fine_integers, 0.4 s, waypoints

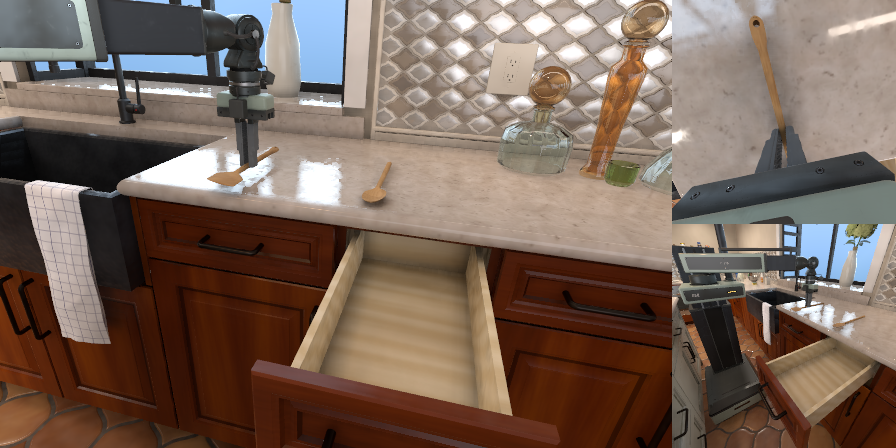R 382 578 953, 0 0 -100, 100 0 0, 10. Camera 771 -211 1201, -20 88 -42, 97 24 4
38217,57763,95317,-22240,-22145,47,989

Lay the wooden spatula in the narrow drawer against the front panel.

49270,46902,95264,-22234,-22138,45,0
